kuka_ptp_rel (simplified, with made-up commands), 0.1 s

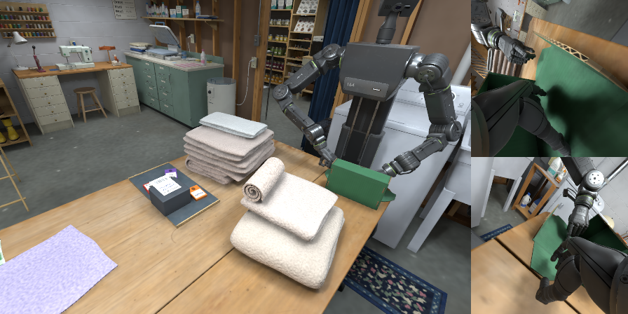R joints 40 36 -94 104 59 -33 -27, 298 -4 20, 0 6 -100, -5 100 6, 21, tips 14 16 91, 14 62 91, 5 37 62, -8 34 55, -18 33 50. L joints -26 28 -8 111 55 -48 -91, 324 193 9, 43 6 -90, -13 99 0, 65, tips 11 13 102, 12 -93 102, 5 -37 62, -8 -34 56, -18 -33 50. Torso joints 805. Base. Camera 1342 330 654, -63 -59 -51, -70 71 3

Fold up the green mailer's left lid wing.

R: PTP_REL {A1 -0.32, A2 -0.58, A3 -0.24, A4 -1.23, A5 0.36, A6 0.65, A7 -0.74}
R: GRIP(20.9)
L: GRIP(50.4)
L: SET_index({index_x 0.2, index_y 1.1, index_z 0.1})
